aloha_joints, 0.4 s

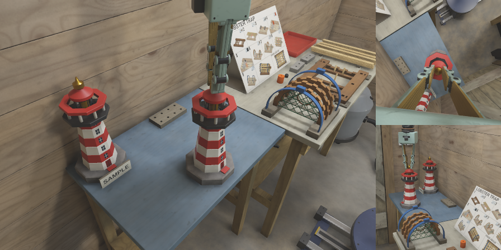R joints -40 43 79 0 58 -13, 716 583 323, 0 0 -100, -80 60 0, 27. Torso joints 179. Camera 375 1061 664, 52 -57 -64, -74 -67 0
[-0.706, 0.754, 1.371, -0.003, 1.020, -0.220, 0.15, 0.179]

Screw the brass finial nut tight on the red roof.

[-0.705, 0.755, 1.370, -0.003, 1.016, 0.007, 0.00, 0.179]
